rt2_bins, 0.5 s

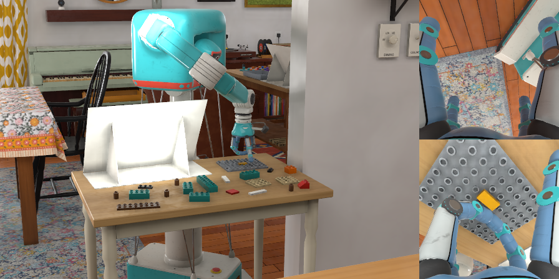R 327 -154 783, 0 -1 -100, -75 -67 0, 0, tips 0 -4 110, 82 0 119, 0 3 110, -78 0 121. L -131 349 477, 7 -3 -100, 97 -22 8, 126, tips 0 73 123, 73 0 123, 0 -73 123, -73 0 123. Base. Camera 1049 -2121 1339, -39 89 -23, 92 40 0

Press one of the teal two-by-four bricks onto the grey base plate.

0 130 67 138 128 128 117 208 128 104 140 134 128 123 128 158 146 114 128 118 128 128 128 128 128 128 0 128 128 128 128 128 128 128 128 128 128 128 128 128 128 128
